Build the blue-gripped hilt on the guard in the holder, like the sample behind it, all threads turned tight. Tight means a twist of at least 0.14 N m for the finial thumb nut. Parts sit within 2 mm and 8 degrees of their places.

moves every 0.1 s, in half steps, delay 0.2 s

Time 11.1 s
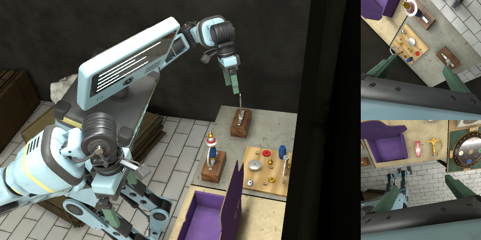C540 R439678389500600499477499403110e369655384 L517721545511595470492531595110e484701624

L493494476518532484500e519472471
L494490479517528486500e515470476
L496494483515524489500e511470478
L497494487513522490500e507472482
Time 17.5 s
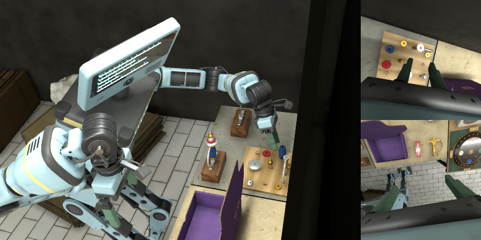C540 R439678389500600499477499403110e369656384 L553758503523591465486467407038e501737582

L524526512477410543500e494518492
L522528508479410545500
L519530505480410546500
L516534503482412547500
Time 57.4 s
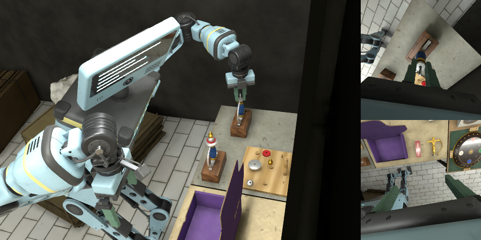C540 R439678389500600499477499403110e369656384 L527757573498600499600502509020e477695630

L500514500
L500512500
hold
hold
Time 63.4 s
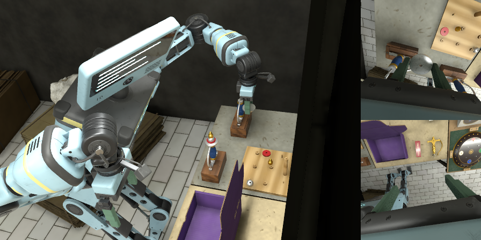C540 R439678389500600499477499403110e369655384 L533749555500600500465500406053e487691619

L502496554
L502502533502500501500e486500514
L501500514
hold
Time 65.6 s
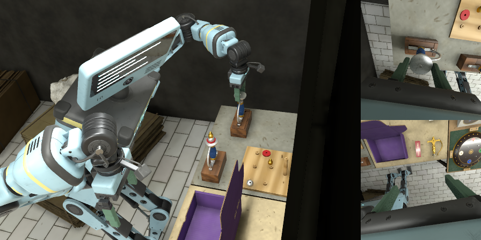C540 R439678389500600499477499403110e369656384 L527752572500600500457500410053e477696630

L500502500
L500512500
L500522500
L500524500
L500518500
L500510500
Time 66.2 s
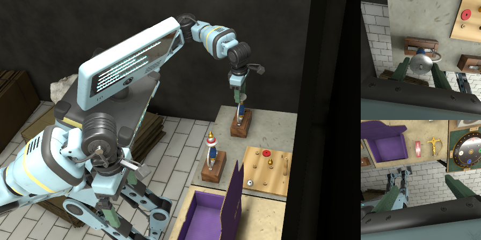C540 R439678389500600499477499403110e369656384 L527755572500600500457500410053e477697630

hold
hold
L500506500500500500510
L500504500500500500508
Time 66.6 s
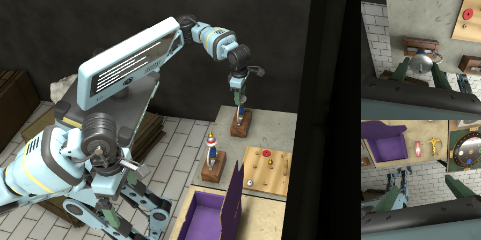C540 R439678389500600499477499403110e369656384 L527756572500600500457500410053e477697630

hold
hold
hold
hold
hold
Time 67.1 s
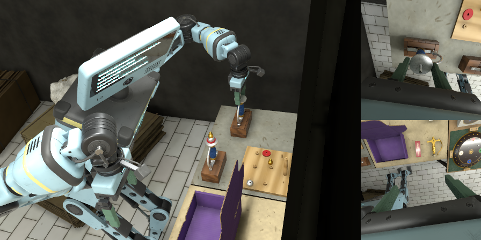C540 R439678389500600499477499403110e369656384 L527756572500600500457500410055e477697630

L500500500
L498496499
L500478497e500486497
L506460489500500500485
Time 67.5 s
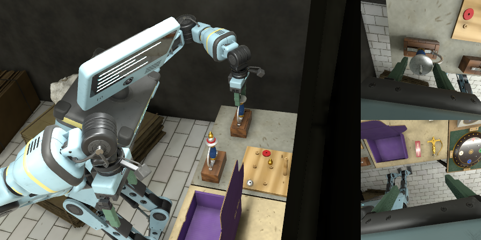C540 R439678389500600499477499403110e369656384 L527757572500600500457500410061e477697630

L518464463
L528482435
L532510420
L533534419e557494431
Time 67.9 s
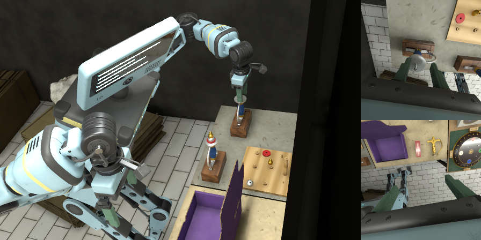C540 R439678389500600499477499403110e369655384 L530750564500600500457500410046e483693624

L535546420e552498431
L535546420
L533546419
L532550420
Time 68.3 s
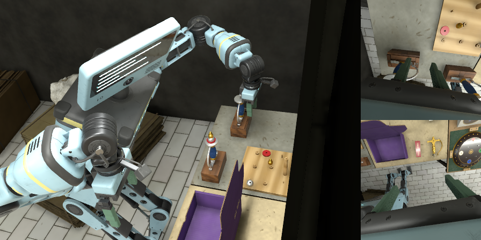C540 R439678389500600499477499403110e369656384 L538758547500600500457500410046e495693609

L531556427
L528566435
L521578450e523536441
L515582463e517538452
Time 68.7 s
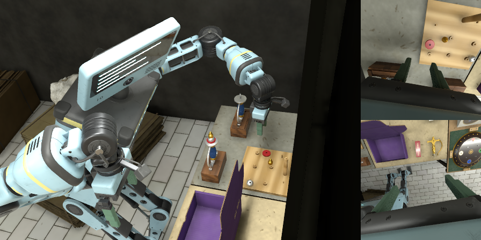C540 R439678389500600499477499403110e369656384 L546773529500600500457500410046e503699593

L509572479e510536469
L504556493e504528485
L501530498
hold
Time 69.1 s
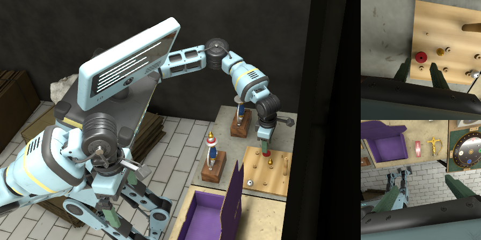C540 R439678389500600499477499403110e369656384 L547786525500600500457500410046e506706585

L500502500
L500500500
hold
hold
L500510500
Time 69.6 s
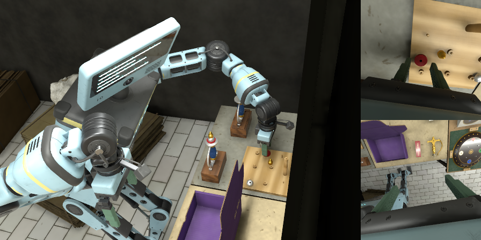C540 R439678389500600499477499403110e369656384 L547788525500600500457500410046e506707585

L500522500
L500528500
L500524500
hold
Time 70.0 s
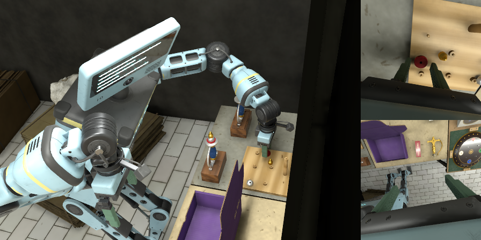C540 R439678389500600499477499403110e369656384 L547792525500600500457500410046e506709584

L500504500
hold
L500500500500500500477
hold
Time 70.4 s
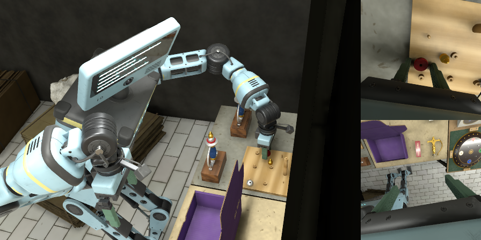C540 R439678389500600499477499403110e369656384 L547793525500600500457500410046e506710584

hold
L500500500
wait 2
L500476503
L498448509
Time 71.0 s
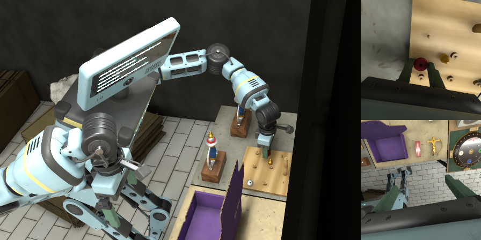C540 R439678389500600499477499403110e369656384 L547793525500600500457500410034e506710584

L490428528500494500500e488456542
L484420551500486500500e480448562
L481420564500484500500e474452569
L480422569499482502500
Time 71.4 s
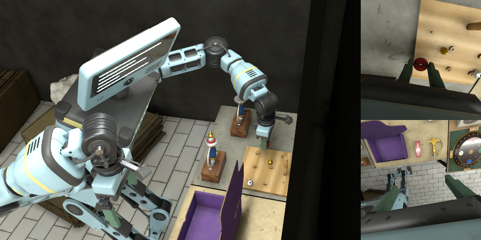C540 R439678389500600499477499403110e369656384 L545779531501600500462500408034e504702592

L475424571500482503500
L477424572502484501500
L477424572502484501500
L477428572502482501500e453474563
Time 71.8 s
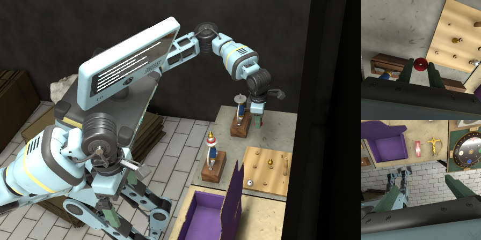C540 R439678389500600499477499403110e369656384 L540762546500600500474500403034e496695608

L476436576500484500500e452478559
L475444581500486500500
L477466572502490501500
L483484556
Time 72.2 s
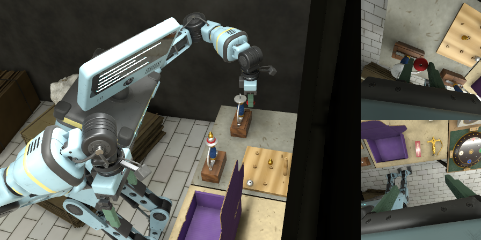C540 R439678389500600500477499403110e369656384 L535748563501600499486500401034e485691622

L490496534
L496500515
L499500504
hold
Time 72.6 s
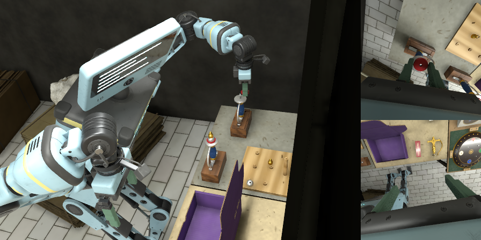C540 R439678389500600499477499403110e369656384 L532746571500600500487500401034e480692627

hold
L486502501
L471502504
L473502504
L487504503
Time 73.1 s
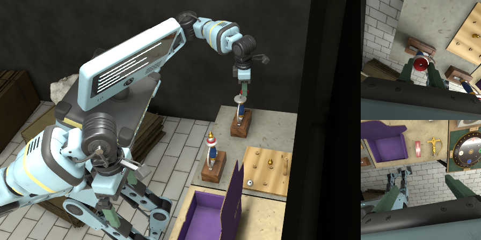C540 R439678389500600499477499403110e369656384 L530746572500600500487500401034e478693629

L496510502
L500516500
L500522500
L498524499
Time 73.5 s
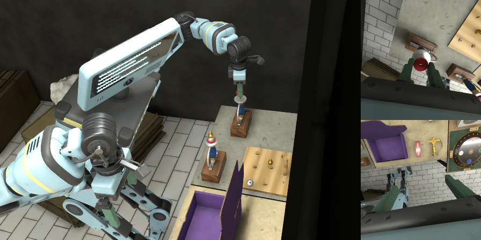C540 R439678389500600499477499403110e369656384 L527748572500600500488500401034e477694630

L499516502
L500506500
hold
hold
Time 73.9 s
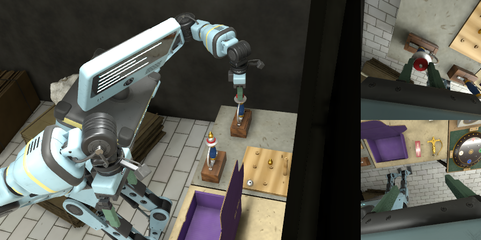C540 R439678389500600499477499403110e369656384 L527752572500600500487500401034e477695630

L500510500
L500518500
L500514500
hold
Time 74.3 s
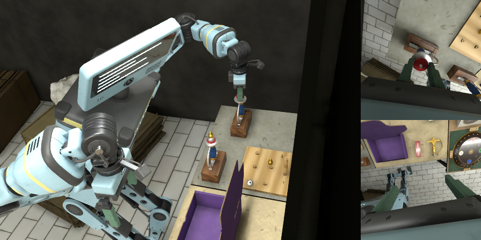C540 R439678389500600499477499403110e369656384 L527753572500600500487500401034e477696630

hold
L500504500500500500510
L500504500500500500509
hold
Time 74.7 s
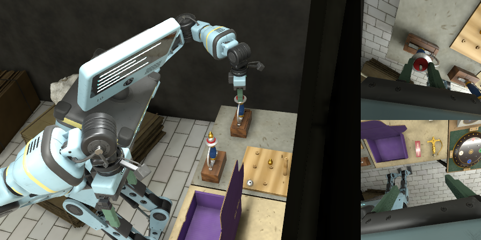C540 R439678389500600499477499403110e369656384 L527754572500600501487501401043e477696630

hold
L500498500
L500476497e498486499
L502454488500498500496e502478494
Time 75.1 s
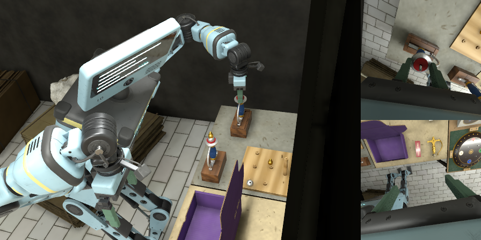C540 R439678389500600499477499403110e369656384 L527754572500600500487500401043e477696630

L498454465500482503500e520474475
L497470438502466507500e538472457
L495500418502454510500e550478443
L495528405501448511500e555486434
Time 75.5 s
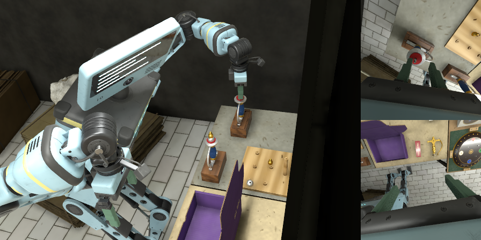C540 R439678389500600499477499403110e369656384 L527746565498600501500501400039e481691625

L495542402501446511500e554492428
L496540401500446510500e549496429
L495540400497446510500
L494542397497446510500
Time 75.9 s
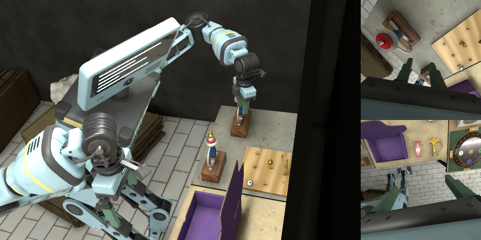C540 R439678389500600499477499403110e369656384 L526753544489599499539503408039e493688610

L496542395495446509500
L496542395494446508500e532516430
L497540397494446508500e527514429
L499540398494446508500e522518433
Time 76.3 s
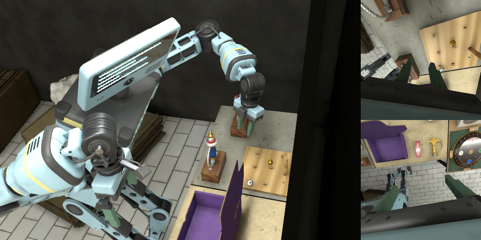C540 R439678389500600499477499403110e369656384 L525762521484598490572505431039e502692594

L499544398491446508500e518522437
L499546398489446507500
L498556408491448505500
L501560423490454502500
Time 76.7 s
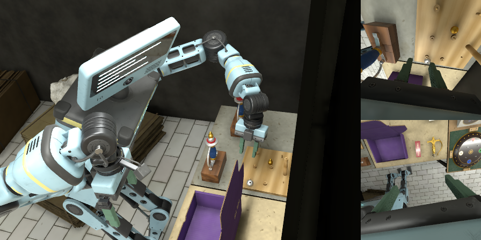C540 R439678389500600499477499403110e369656384 L525772498484596478593507465039e506697579

L501560449494472501500
L500552474
L502532491
L501514498498500499500
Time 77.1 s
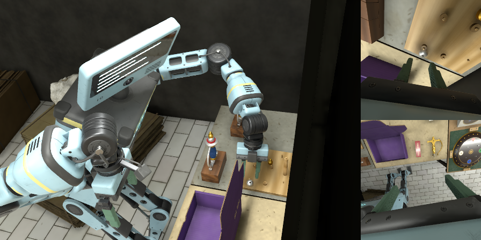C540 R439678389500600499477499403110e369656384 L525784486488595471599508485039e508704569

hold
hold
hold
L500506500495494503500
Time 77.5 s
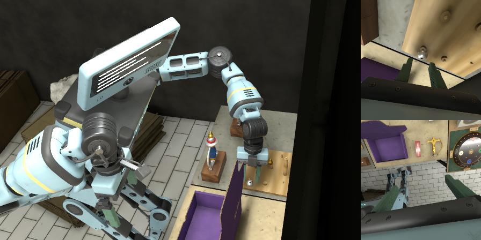C540 R439678389500600499477499403110e369656384 L525786486488595470599507485039e508705569

L499512502491488505500
L499524502492488504500
L499528502493492502500e501514506
L499522502
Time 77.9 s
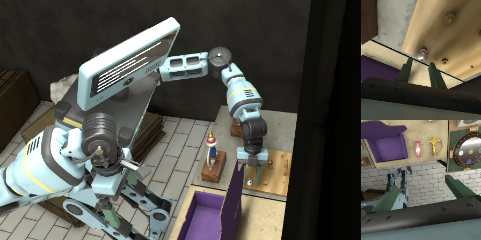C540 R439678389500600499477499403110e369656384 L525788486488593465599509491039e508708572

hold
hold
L500500500500500500478
hold
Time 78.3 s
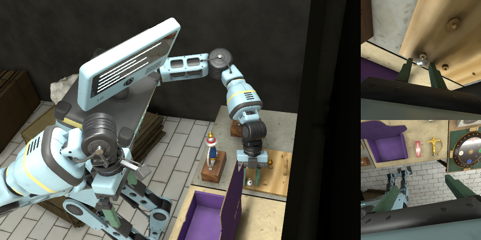C540 R439678389500600499477499403110e369656384 L525791486488592464599510493039e508709572

hold
hold
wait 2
L500474503
L501450514500502500500
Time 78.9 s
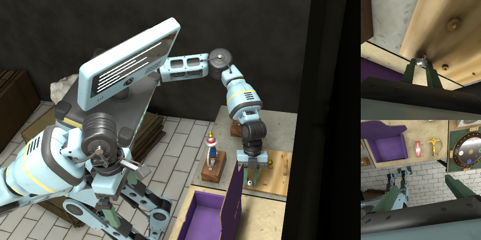C540 R439678389500600499477499403110e369656384 L525791486488592464599510493026e508709572

L504438542496508499500
L504440571490512500500
L507442589487516500500e478482599
L506446593487516500500
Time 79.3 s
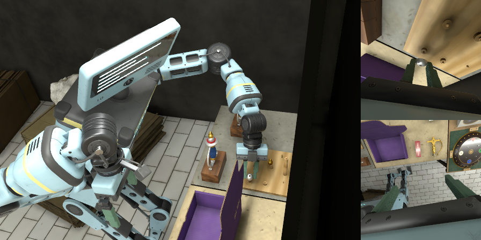C540 R439678389500600499477499403110e369656384 L525781492488592462599509489026e506704584

L505450592490516500500
L506450593490516500500
L507450592489516501500
L506450593487516503500
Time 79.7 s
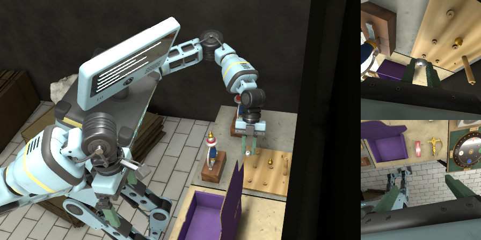C540 R439678389500600499477499403110e369656384 L526769513484588456597506476026e498702605

L506450593487516503500e457496565
L506450593489516501500e460496555
L506450593489518501500e459498549
L505450595489518504500e464498540
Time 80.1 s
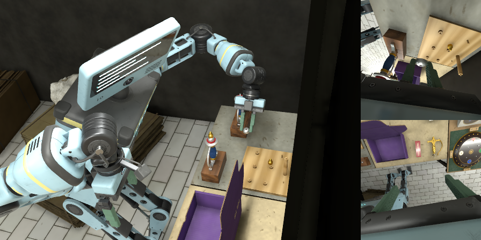C540 R439678389500600499477499403110e369656384 L528758533478583450593504465026e489702620

L508448594489516504500
L506456596489516504500
L506460596489516504500
L505472595489516504500
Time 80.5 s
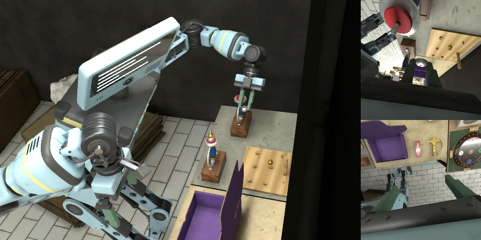C540 R439678389500600499477499403110e369656384 L529747554470578446588501453026e481702628

L505494579
L505512556499504502500
L503514531
L503508513
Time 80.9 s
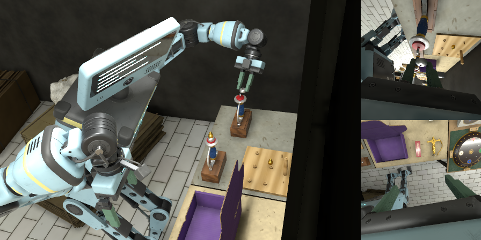C540 R439678389500600499477499403110e369656384 L529744574463574444583500445026e477704631

L500504503
hold
hold
hold
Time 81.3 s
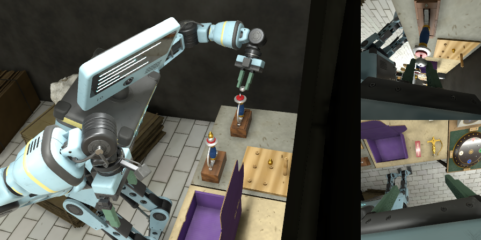C540 R439678389500600499477499403110e369656384 L530745576463574444583500445026e477704631

L490502487499500504500
L482502475499500507500e500494500
L485502477
L492504488
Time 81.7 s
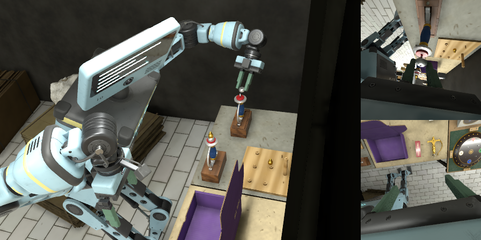C540 R439678389500600499477499403110e369656384 L528745573461573444583502445026e477704631

L495510496
L498516499
L500522500
L500524500
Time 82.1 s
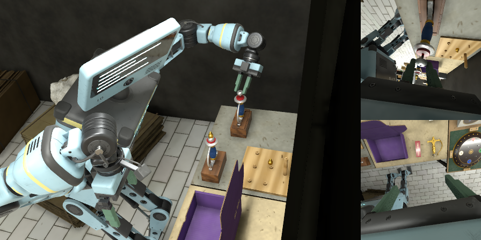C540 R439678389500600499477499403110e369656384 L526747571461573444583502445026e477704631

L500516500
hold
hold
hold
